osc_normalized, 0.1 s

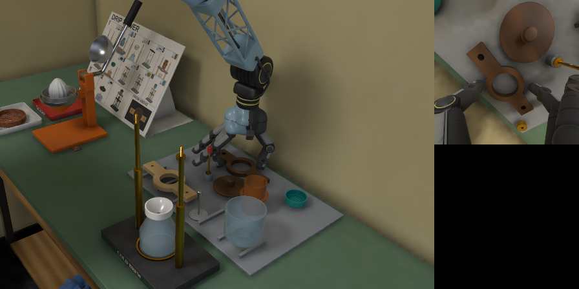R 821 291 32, -2 1 -100, -98 21 2, 90, tips 0 -57 176, 30 122 159, 0 56 178, -30 124 158. Base. Camera 448 -808 771, 23 83 -51, 97 -23 6

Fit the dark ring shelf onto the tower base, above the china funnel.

[0.002, -0.001, -0.008, 0.000, 0.000, 0.000, -0.19, 0.000, 0.000, 0.000, 0.000, 0.006, -0.006, 0.000, 0.000, 0.000, 0.000, 0.000, 0.000, 0.000, 0.000, 0.000]
